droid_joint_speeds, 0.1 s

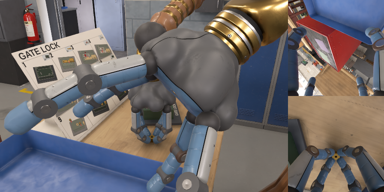R joints 8 42 -90 67 44 -72 18, 566 104 867, 0 1 -100, 66 75 1, 17, tips 0 -19 178, 19 -1 178, 0 18 178, -18 0 178. L joints 14 -14 10 121 0 -57 15, 586 482 1090, 69 32 -64, -49 -45 -75, 195, tips 0 110 179, 110 0 179, 0 -110 179, -110 0 179. Torso joints 658. Base. Camera 517 700 1274, 10 -90 -42, -99 -10 -2

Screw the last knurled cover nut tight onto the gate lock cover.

[0.00, 0.00, 0.00, 0.00, 0.00, 0.00, 0.00, 0.99, 0.000, 0.000, 0.000, 0.009, 0.008, 0.001, 0.000, 0.000, 0.000, 0.000, 0.000, 0.000, 0.00, 0.00, 0.00, 0.00, 0.00, 0.00, 0.00, 0.00, 0.000, 0.000, 0.000, 0.000, 0.000, 0.000, 0.000, 0.000, 0.000, 0.000, 0.000, 0.000, 0.000, 0.000, 0.000, 0.00]
